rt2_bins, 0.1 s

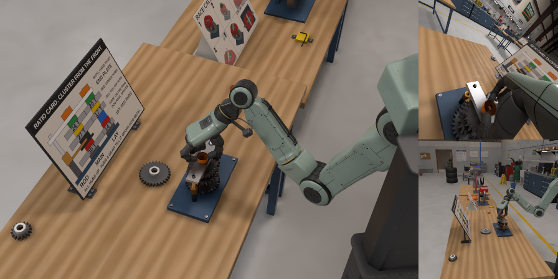R 359 442 139, 0 2 -100, -12 99 2, 16, tips 23 32 128, 24 80 130, 8 54 75, -14 51 67. Base. Camera -743 547 1464, 66 -8 -75, -11 -99 0

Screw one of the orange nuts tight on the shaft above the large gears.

0 128 128 128 128 128 128 253 128 128 128 128 128 128 128 128 128 128 128 128 128 128 128
